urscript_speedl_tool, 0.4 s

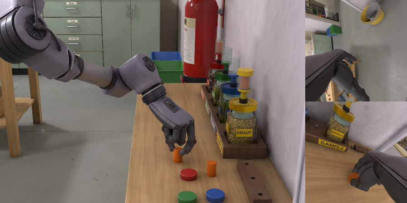R 65 470 994, 1 100 0, 87 0 -50, 17, tips 15 31 124, 22 63 125, 5 63 125, -11 40 63, -27 38 57. L -559 327 1740, -68 73 3, -45 -39 -80, 96, tips 15 12 123, 26 -105 124, 5 -106 125, -16 -106 122, -40 -102 103. Base. Camera 507, 0 33 95, 100 0 0

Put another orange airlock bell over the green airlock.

speedl(in_tool([0.010, 0.001, -0.062, 0.00, 0.00, 0.02]), a=5) # right
rq_move(252) # right
set_thumb([0.000, 0.008, -0.001]) # right
set_index([0.000, -0.007, -0.001]) # right
set_middle([0.000, -0.007, -0.002]) # right
set_ring([0.000, 0.000, -0.006]) # right
set_little([0.000, 0.000, -0.004]) # right
speedl(in_tool([0.000, 0.000, 0.000, 0.00, 0.00, 0.00]), a=5) # left
rq_move(0) # left
set_thumb([0.000, 0.000, 0.000]) # left
set_index([0.000, 0.000, 0.000]) # left
set_middle([0.000, 0.000, 0.000]) # left
set_ring([0.000, 0.000, 0.000]) # left
set_little([0.000, 0.000, 0.000]) # left
set_base([0.000, 0.000, 0.000])
